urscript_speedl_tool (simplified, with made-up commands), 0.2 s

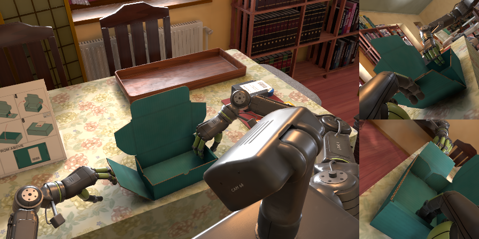R 57 750 837, -19 98 -6, -88 -20 -44, 21, tips 15 28 125, 23 65 125, 7 65 126, -10 41 63, -21 39 59. L -256 722 659, 43 81 39, -60 58 -55, 48, tips 15 -15 125, 24 -78 125, 7 -79 125, -10 -40 66, -22 -39 60. Base. Camera 1544, -3 58 81, 100 5 0

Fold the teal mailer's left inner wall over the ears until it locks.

right: speedl(in_tool([0.000, -0.002, 0.000, 0.00, 0.00, 0.00]), a=5)
right: rq_move(200)
right: set_thumb([0.000, 0.000, 0.000])
right: set_index([0.000, 0.000, 0.000])
right: set_middle([0.000, 0.000, 0.000])
right: set_ring([0.001, 0.001, 0.006])
right: set_little([0.000, 0.000, 0.000])
left: speedl(in_tool([0.019, -0.133, -0.008, 0.00, 0.15, 0.20]), a=5)
left: rq_move(126)
left: set_thumb([0.000, 0.000, 0.000])
left: set_index([0.000, 0.000, 0.000])
left: set_middle([0.000, 0.000, 0.000])
left: set_ring([0.000, 0.000, 0.000])
left: set_little([0.000, 0.000, 0.000])
set_base([0.000, 0.000, 0.00])
